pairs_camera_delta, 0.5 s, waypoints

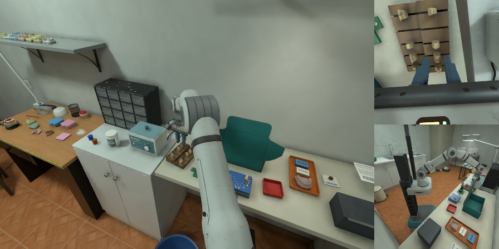R -33 93 958, 1 83 55, -82 -31 48, 26. Base. Camera 692, 0 -83 -56

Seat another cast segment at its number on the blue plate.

position x=-1 y=+27 z=+19 grip=+1
